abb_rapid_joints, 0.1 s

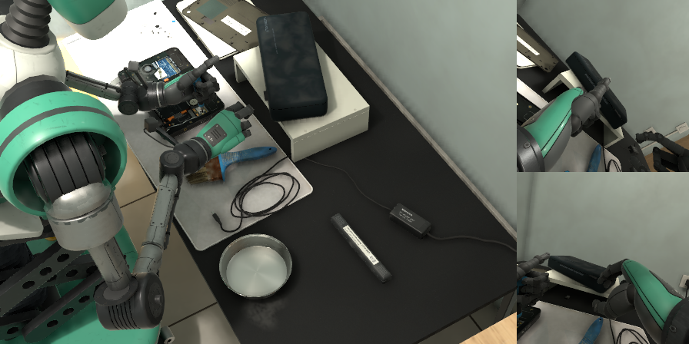R joints 29 23 -55 105 111 36 -69, 533 52 146, 57 48 -67, 79 -7 61, 32, tips 15 23 125, 24 70 125, 6 70 125, -10 40 66, -21 39 59. L joints 17 37 -30 89 32 33 85, 548 155 129, 49 -87 2, -87 -49 -2, 0, tips 67 -95 80, 23 -42 60, 6 -41 60, -12 -35 47, -29 -43 57. Torso joints 6. Camera 126 -988 1412, 24 56 -79, 88 -47 -6
T_ROB_R: MoveAbsJ [29.1,23.3,-55.1,105.1,110.9,36.1,-69.2], vmax, fine, tool0;
T_ROB_R: g_MoveTo 32.0;
T_ROB_R: Set_thumb [14.6,23.1,124.6];
T_ROB_R: Set_index [23.6,69.9,125.2];
T_ROB_R: Set_middle [5.9,70.4,124.8];
T_ROB_R: Set_ring [-9.7,40.5,65.9];
T_ROB_R: Set_little [-21.4,38.8,59.4];
T_ROB_L: MoveAbsJ [16.8,36.5,-30.2,88.5,32.4,33.1,84.5], vmax, fine, tool0;
T_ROB_L: g_MoveTo 0.0;
T_ROB_L: Set_thumb [66.8,-94.6,79.6];
T_ROB_L: Set_index [22.7,-42.0,59.8];
T_ROB_L: Set_middle [5.6,-40.9,60.2];
T_ROB_L: Set_ring [-11.7,-34.8,47.5];
T_ROB_L: Set_little [-28.7,-42.8,56.6];
Set_torso [6.4];

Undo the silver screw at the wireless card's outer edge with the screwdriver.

T_ROB_R: MoveAbsJ [29.2,23.2,-55.1,105.1,111.2,36.1,-69.5], vmax, fine, tool0;
T_ROB_R: g_MoveTo 31.6;
T_ROB_R: Set_thumb [15.0,22.9,123.9];
T_ROB_R: Set_index [23.5,69.5,125.5];
T_ROB_R: Set_little [-21.3,38.9,59.1];
T_ROB_L: MoveAbsJ [12.6,26.1,-23.1,87.8,36.1,32.4,75.0], vmax, fine, tool0;
T_ROB_L: Set_thumb [65.0,-95.7,79.5];
T_ROB_L: Set_index [22.7,-44.5,55.9];
T_ROB_L: Set_middle [5.2,-43.6,55.7];
T_ROB_L: Set_ring [-11.8,-37.6,47.5];
T_ROB_L: Set_little [-29.0,-44.3,55.8];
